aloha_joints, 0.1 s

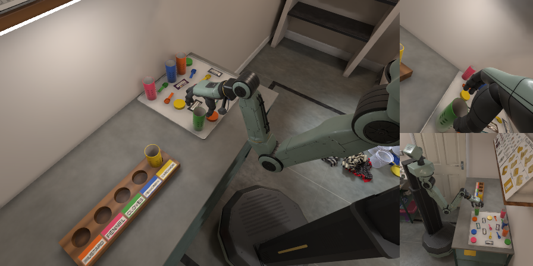R joints -37 16 135 -1 -104 0, 473 321 143, 14 10 -99, 79 59 17, 74, tips 20 9 148, 31 102 150, 8 103 150, -14 49 80. Torso joints 534. Base. Camera -76 526 822, 52 -20 -83, -31 -95 4
[-0.652, 0.277, 2.363, -0.009, -1.821, 0.006, 0.64, 0.020, 0.009, 0.148, 0.031, 0.102, 0.150, 0.008, 0.103, 0.150, -0.014, 0.049, 0.080, 0.534, 0.000, 0.000, 0.000]

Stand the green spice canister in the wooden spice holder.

[-0.652, 0.221, 2.343, -0.010, -1.744, 0.007, 0.64, 0.020, 0.009, 0.148, 0.031, 0.102, 0.150, 0.008, 0.103, 0.150, -0.014, 0.049, 0.080, 0.534, 0.000, 0.000, 0.000]
